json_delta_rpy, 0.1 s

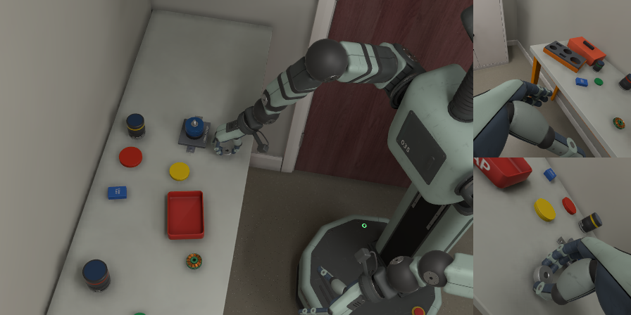R 474 -318 880, -1 0 -100, 89 -45 -1, 22, tips 13 20 104, 20 54 105, 5 55 105, -8 36 47. L 504 192 1056, 40 -74 -54, -70 -63 34, 81, tips 13 10 103, 18 -89 104, 3 -89 105, -11 -90 102. Base. Camera 897 516 2233, -27 -49 -83, -91 41 6

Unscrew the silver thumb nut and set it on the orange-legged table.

{"right": {"position": {"x": 0.1, "y": -0.1, "z": -2.0}, "grip": 0.08}}
